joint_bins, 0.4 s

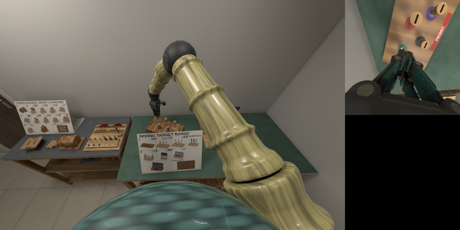R joints 112 -17 11 70 -6 -41 140, 859 75 949, 0 0 -100, -90 44 0, 2. Torso joints 814. Base. Camera 131 -7 1665, 70 -5 -71, -8 -100 0

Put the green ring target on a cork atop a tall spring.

127 128 128 128 128 129 128 0 128 128 128 128
